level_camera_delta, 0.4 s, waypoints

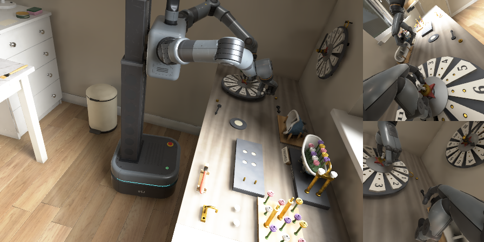R 541 652 1172, 1 100 0, 85 0 53, 21, tips 17 20 108, 26 72 109, 6 44 75, -13 40 67. L 521 705 1435, 0 100 0, -22 0 98, 19, tips 17 -22 107, 26 -71 109, 6 -44 75, -13 -40 66. Base. Camera 1530, 9 60 80, 99 -15 0

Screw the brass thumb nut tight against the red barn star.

R500500500500500500501t500499500i500499500m500500500r500500499 L499500503500445499500t500500500i500500501m500500500r500500500 B500500500
